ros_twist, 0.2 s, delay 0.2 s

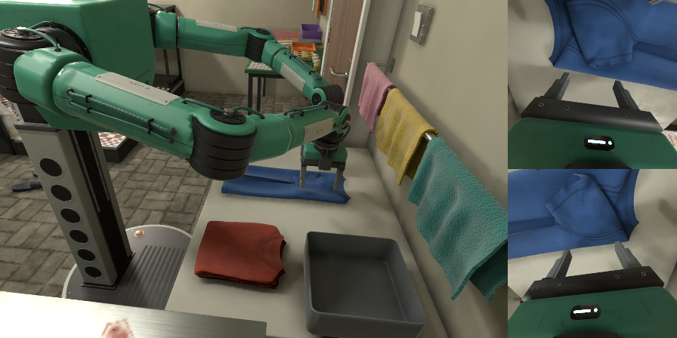R 674 -58 60, 0 0 -100, 100 -1 0, 85. L 679 75 62, 0 0 -100, -100 0 0, 85. Base. Camera 547 -779 571, -7 83 -55, 99 10 3

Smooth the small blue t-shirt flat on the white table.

right_twist: {linear: {x: 0.001, y: 0.000, z: -0.032}, angular: {x: 0.00, y: 0.00, z: 0.00}}
right_gripper: {position: 0.085}
left_twist: {linear: {x: 0.001, y: -0.004, z: -0.032}, angular: {x: 0.00, y: 0.00, z: 0.00}}
left_gripper: {position: 0.085}
cmd_vel: {linear: {x: 0.000, y: 0.000}, angular: {z: 0.00}}
